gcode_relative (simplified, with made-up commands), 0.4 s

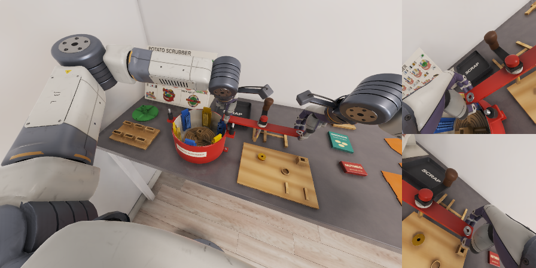R 546 -188 142, 0 0 -100, 100 1 0, 30, tips 16 25 124, 23 70 125, 7 70 125, -10 42 56, -22 42 51. L 543 68 143, 0 0 -100, -100 -1 0, 30, tips 15 -25 124, 24 -70 125, 6 -70 125, -10 -42 56, -22 -42 51. Base. Camera 126 27 478, 64 23 -73, 34 -94 0

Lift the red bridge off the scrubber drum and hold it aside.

T1 G91 G1 X-0.1 Y0.3 Z-2.7 A0.0 B0.0 C0.0 S15.5
T2 G91 G1 X0.2 Y-0.1 Z-2.4 A0.0 B0.0 C0.0 S15.6
